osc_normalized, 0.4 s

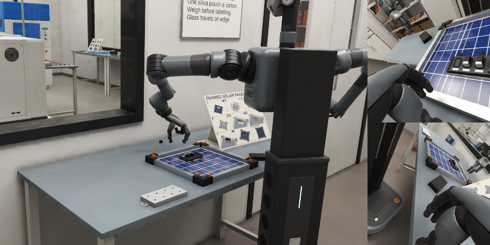R 298 -294 75, 0 0 -100, -9 100 0, 39, tips 17 19 124, 26 75 125, 6 74 125, -13 40 66. L 435 342 64, -4 0 -100, 16 99 0, 49, tips 17 -14 124, 27 -80 124, 6 -80 125, -13 -40 67. Base. Camera -1377 763 620, 94 -23 -24, -23 -97 4

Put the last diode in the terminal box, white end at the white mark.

[0.000, 0.000, 0.000, 0.000, 0.000, 0.000, 0.18, 0.000, 0.000, 0.000, 0.000, 0.000, 0.000, 0.000, 0.000, 0.000, 0.000, 0.000, 0.000, 0.387, 0.128, -0.043, 0.007, -0.024, 0.780, -0.03, 0.000, 0.000, 0.000, 0.000, 0.000, 0.000, 0.000, 0.000, 0.000, 0.000, 0.000, 0.000, 0.000, 0.000, 0.000]
